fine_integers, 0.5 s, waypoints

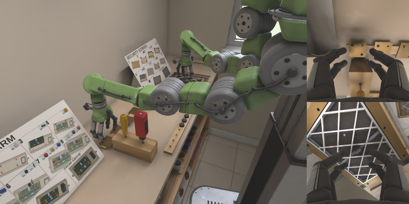R 352 -512 94, 0 0 -100, 60 -80 0, 56, tips 18 -36 147, 18 36 146, -18 36 147, -18 -36 147. L 649 59 72, 0 0 -100, -21 -98 0, 55, tips 18 35 146, 18 -35 146, -18 -35 146, -18 36 146. Base. Camera 274 640 676, 20 -80 -56, -97 -23 -3
35186,-51219,9448,-29796,-9891,-13,5598,1837,-3611,14684,1842,3587,14634,-1842,3596,14676,-1842,-3570,14658,64938,5913,7153,31230,-3327,-22,5461,1842,3515,14597,1842,-3546,14629,-1842,-3548,14631,-1842,3552,14645,0,0,0

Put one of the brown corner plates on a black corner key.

35178,-51217,9450,-29797,-9891,-12,5584,1837,-3645,14623,1842,3534,14660,-1842,3654,14639,-1842,-3604,14662,64922,6058,2687,31231,-3330,-20,5506,1842,3509,14597,1842,-3578,14633,-1842,-3580,14636,-1842,3585,14648,-10,-21,-1
